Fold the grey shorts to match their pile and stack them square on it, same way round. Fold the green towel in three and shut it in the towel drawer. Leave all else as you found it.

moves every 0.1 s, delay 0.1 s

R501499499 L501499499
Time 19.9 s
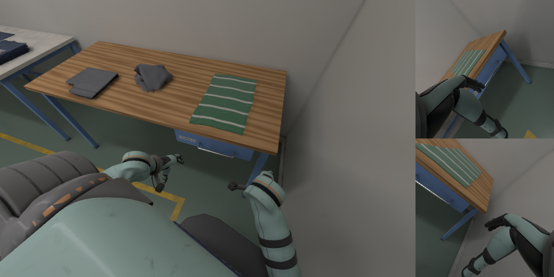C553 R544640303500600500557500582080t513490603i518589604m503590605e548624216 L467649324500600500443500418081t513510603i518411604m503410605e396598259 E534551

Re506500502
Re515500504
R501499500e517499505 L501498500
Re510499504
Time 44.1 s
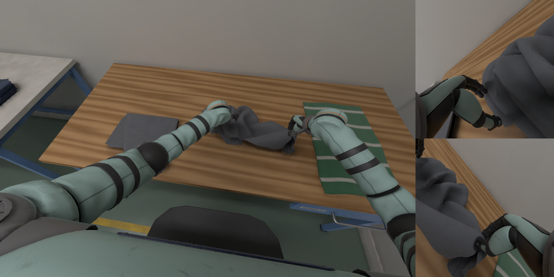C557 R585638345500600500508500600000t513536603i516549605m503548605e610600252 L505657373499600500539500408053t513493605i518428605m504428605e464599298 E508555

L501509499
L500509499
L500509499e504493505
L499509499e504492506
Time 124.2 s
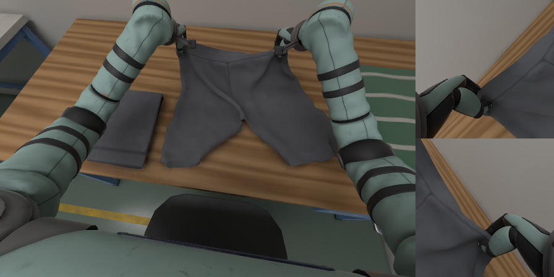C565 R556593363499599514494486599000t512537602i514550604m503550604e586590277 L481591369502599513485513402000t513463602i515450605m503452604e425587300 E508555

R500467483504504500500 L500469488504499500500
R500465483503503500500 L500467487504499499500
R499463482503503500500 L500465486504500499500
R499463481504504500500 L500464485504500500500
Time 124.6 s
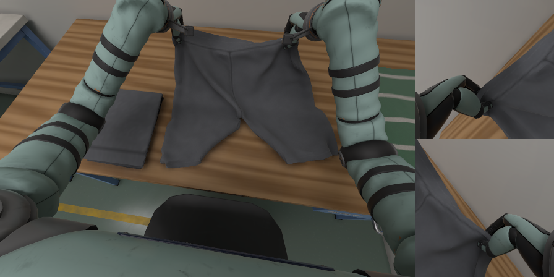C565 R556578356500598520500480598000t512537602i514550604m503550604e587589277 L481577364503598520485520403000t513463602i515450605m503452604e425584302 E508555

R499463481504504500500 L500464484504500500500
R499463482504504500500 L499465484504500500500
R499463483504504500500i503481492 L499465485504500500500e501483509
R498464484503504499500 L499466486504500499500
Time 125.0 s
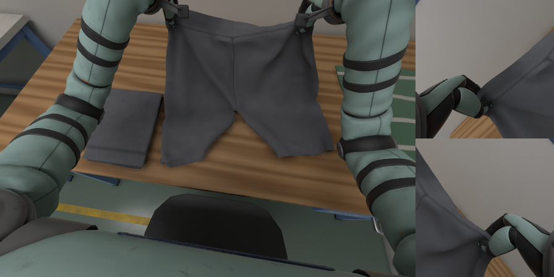C565 R555562348501596527506473596001t512537602i514550604m503550604e585586281 L481562358504596526485526405000t513463602i515450605m503452604e426579305 E508555

R498465484504504499500 L499466487504500499500
R498467484505502499500e497484511 L499467487504500499500e498479508
R499467484505501499500e513477509 L500468486505500499500e488471507
R499467485506501499500e525469506 L500469486506500500500e480464505
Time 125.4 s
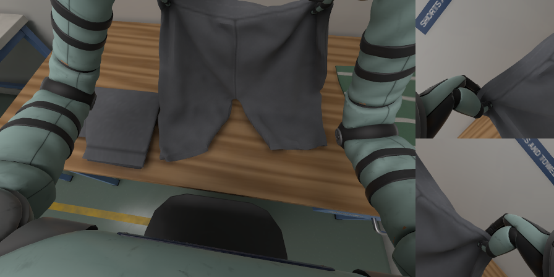C565 R555548342504594534509466594001t512537602i514550605m503550604e582579286 L481548353505594533486533407000t513463602i515450605m503452604e426570309 E508555

R499468485506501500500e530464503 L499469487506500500500m501508496e484467504
R499468484506501500500e532460500 L499469487506500499500e489471502
R499468484506501500500m501491496e530457497 L499469486506500498500e488469501
R499469485505500500500e526457495 L499469486506500499500e491471500
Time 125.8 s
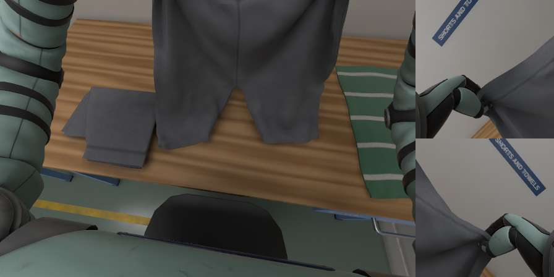C565 R554534336506590543511457590001t512537602i514550605m503550604e594564287 L480535348506591542486542410000t513463602i515450605m504452604e419555311 E508555

R498469485505500499500e523458493 L499469487506500499500e495475500
R499469485506500499500e519459491 L499469487506501499500e493472497
R499469486506500500500e516461489 L499469486506501499500e492472496
R498469486506501500500e513462487 L499470486506500499500e497476497
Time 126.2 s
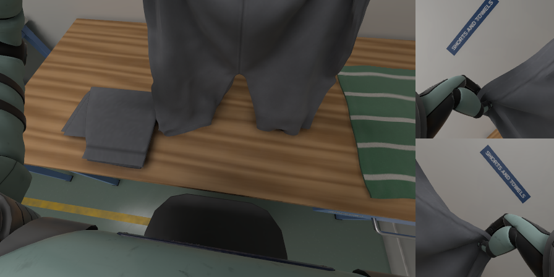C565 R554523331507587549511450586001t512537602i514550605m504550604e605543283 L480523344507587549487550414000t513463602i515450605m504452604e414541310 E508555

R498469486506501500500e507468490 L498470486506500499500e500481498
R499469486506500500500m500490496 L498470486506500499500e502482498
R499470487506500500500 L499470487506500499500
R498470488507501499500 L499469487506500499500e497477494
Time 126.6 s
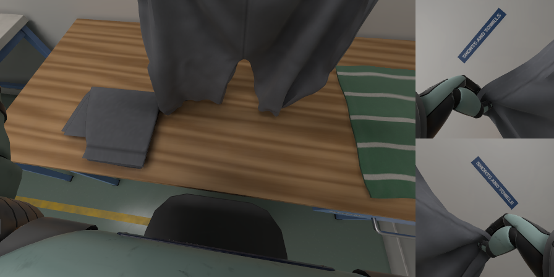C565 R553510326508582557512442581000t512537602i514550605m504550604e609528279 L479510339509582557487558419000t513463602i515450605m504452604e413530309 E508555

R498473488506501499500t504523488e501478491 L498472487506500499500e495479493
R499483491504500500500e503484491 L498482491e498489496
R500493496i503480491 Le500499500
hold
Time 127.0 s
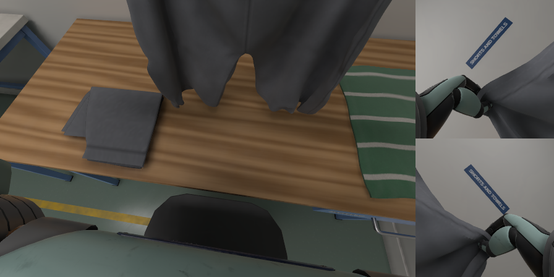C565 R553499322510577564512436576000t512537602i514551605m504550605e610519275 L479500335510577563488564424000t513463602i515450605m504452604e412521306 E508555

hold
R499498499
hold
L499497496
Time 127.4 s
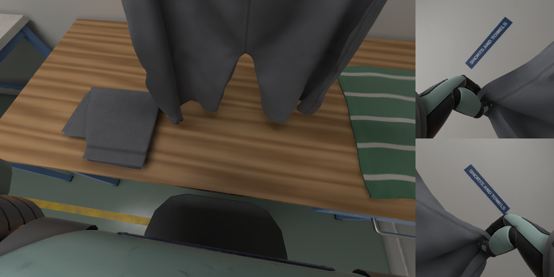C565 R553500323509577563512436576000t512537602i514551605m504550605e610519275 L479500335510577563488563424000t513463602i515450605m504452604e412521306 E508555

hold
hold
hold
hold
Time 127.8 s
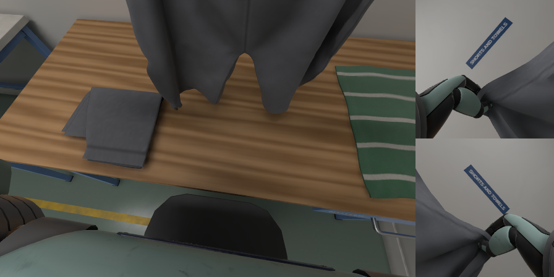C565 R553500323509577564512436576000t512537602i514551605m504550605e610519275 L478500335510577563488564424000t513463602i515450605m504452604e411521306 E508555

hold
hold
hold
hold
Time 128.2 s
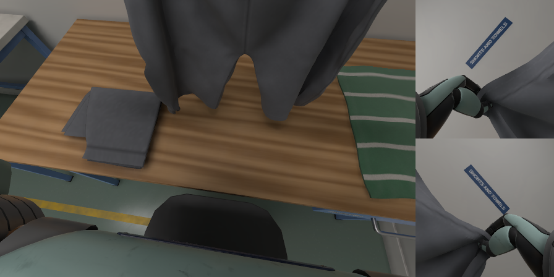C565 R553500322509577563512436576000t512538602i514551605m504550605e610519275 L478500334510577563488564424000t513463602i515450605m504452604e411521306 E508555

hold
hold
hold
hold
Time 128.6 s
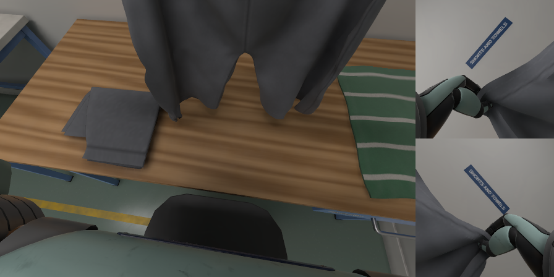C565 R553500323509577563512436576000t512538602i514551605m504550605e610519275 L478500335510577563488564424000t513463602i515450605m504452604e411521306 E508555

hold
hold
hold
hold
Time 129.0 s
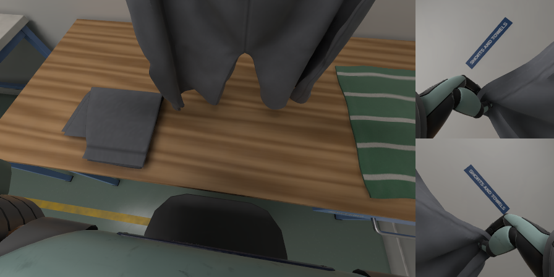C565 R553500322509577563512436576000t512538602i514551605m504550605e610519275 L478500335510577563488564424000t513463602i515450605m504452604e411521306 E508555

hold
hold
hold
hold
